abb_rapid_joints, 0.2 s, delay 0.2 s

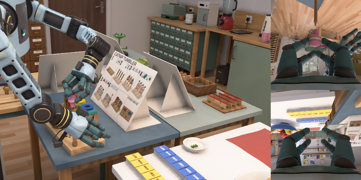R joints -10 111 -51 120 -83 -27 80, 401 -401 170, 76 26 -60, -30 95 4, 29, tips 18 -23 131, 19 23 131, -19 23 131, -19 -23 131. L joints 69 -5 -86 75 -72 65 27, 301 -224 240, -49 -51 -71, 73 -69 -1, 24, tips 19 19 129, 19 -21 131, -19 -5 124, -19 5 125. Torso joints 796. Base. Camera 361 -1252 661, 16 92 -36, 99 -16 4
T_ROB_R: MoveAbsJ [-9.8,110.6,-50.9,120.2,-82.7,-26.8,80.0], vmax, fine, tool0;
T_ROB_R: g_MoveTo 29.4;
T_ROB_R: Set_thumb [18.3,-22.7,131.3];
T_ROB_R: Set_index [18.6,22.9,131.1];
T_ROB_R: Set_middle [-18.6,22.6,130.9];
T_ROB_R: Set_ring [-18.6,-22.6,131.2];
T_ROB_L: MoveAbsJ [69.0,-4.9,-86.4,74.6,-72.1,65.4,26.5], vmax, fine, tool0;
T_ROB_L: g_MoveTo 24.4;
T_ROB_L: Set_thumb [18.5,19.2,129.3];
T_ROB_L: Set_index [18.6,-21.4,131.1];
T_ROB_L: Set_middle [-18.6,-4.7,124.4];
T_ROB_L: Set_ring [-18.6,5.1,124.8];
Set_torso [796.2];
Set_base [0.0,0.0,0.0];

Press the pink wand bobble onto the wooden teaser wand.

T_ROB_R: MoveAbsJ [-9.8,110.5,-50.9,120.2,-82.9,-26.8,80.1], vmax, fine, tool0;
T_ROB_R: g_MoveTo 29.7;
T_ROB_R: Set_index [18.6,22.8,131.1];
T_ROB_R: Set_middle [-18.6,21.8,130.7];
T_ROB_R: Set_ring [-18.6,-22.3,131.1];
T_ROB_L: MoveAbsJ [68.9,-4.5,-86.6,75.2,-72.5,64.5,26.8], vmax, fine, tool0;
T_ROB_L: g_MoveTo 9.4;
T_ROB_L: Set_thumb [18.5,-8.3,115.8];
T_ROB_L: Set_index [18.6,23.6,99.2];
T_ROB_L: Set_middle [-18.6,19.9,106.7];
T_ROB_L: Set_ring [-18.6,-19.8,106.2];
Set_base [0.0,0.1,0.0];
